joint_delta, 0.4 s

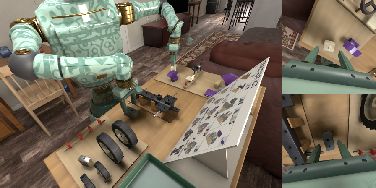R joints 93 6 -101 86 -123 94 28, 459 29 64, -1 0 -100, 42 -91 0, 54. L joints 100 108 -108 133 105 -92 -87, 273 447 86, 1 0 -100, 63 -78 0, 64. Torso joints 294. Base. Camera 917 -126 498, -71 34 -61, 50 86 -9

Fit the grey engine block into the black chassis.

R487496494493491489505500 B500500500
